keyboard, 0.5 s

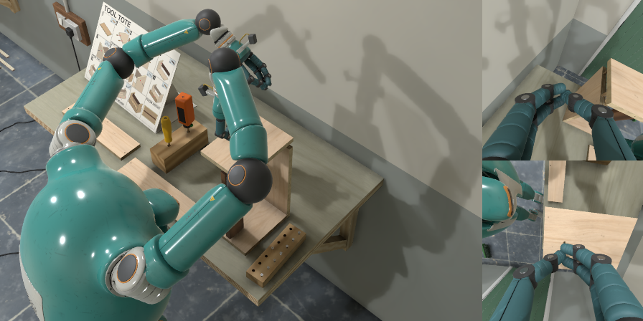R -64 1177 1107, 1 100 0, 56 0 83, 0, tips 0 -3 145, 12 5 146, -12 5 146. L 29 1240 1362, 66 60 -46, -40 -24 -89, 0, tips 0 5 145, 12 -3 146, -12 -3 146. Base. Camera 1605, -2 76 65, 100 3 0

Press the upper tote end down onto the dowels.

R> d2 f35 s2 q1 L> d15 r18 s102 i11 q3 j29
